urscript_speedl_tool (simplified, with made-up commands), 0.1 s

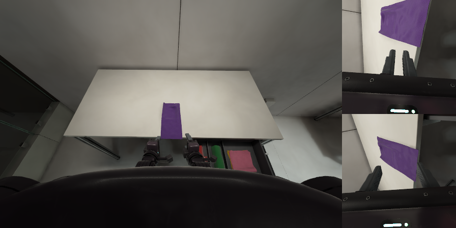R 90 638 217, -14 60 78, 1 79 -61, 69. L -68 633 225, 16 58 80, 2 80 -59, 14. Base. Head 0 58. Camera 1641, 0 85 53, 100 0 0

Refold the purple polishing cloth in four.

right: speedl(in_tool([0.000, 0.000, 0.000, 0.00, 0.00, 0.00]), a=5)
right: rq_move(94)
left: speedl(in_tool([-0.038, 0.027, -0.023, -0.09, -0.11, 0.04]), a=5)
left: rq_move(223)
set_base([0.000, 0.000, 0.00])
set_head([0.00, 0.00])
